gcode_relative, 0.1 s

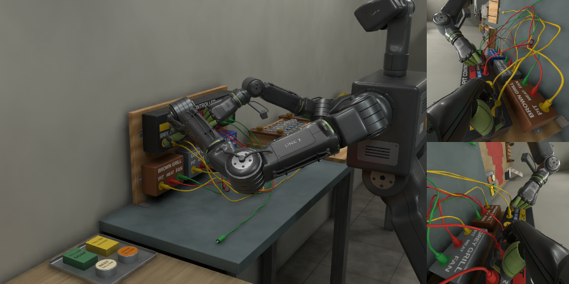R 641 -1 202, 70 2 -71, -2 100 1, 3, tips 18 34 106, 18 58 108, 7 45 63, -10 43 56, -22 41 51. L 646 209 201, 72 -2 -69, 3 100 0, 3, tips 17 -34 106, 18 -59 107, 7 -45 63, -10 -43 56, -22 -41 51. Base. Camera -276 1438 653, 50 -82 -28, -85 -52 0

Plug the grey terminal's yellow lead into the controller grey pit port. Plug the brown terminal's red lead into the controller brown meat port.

T1 G91 G1 X1.8 Y-1.1 Z0.1 A0.0 B0.0 C0.0 S0.0
T1 M100 (thumb) 0.0 0.0 -1.0
T2 G91 G1 X2.1 Y-0.9 Z-0.6 A0.0 B0.0 C0.0 S0.0
T2 M100 (thumb) 0.0 -1.0 0.0
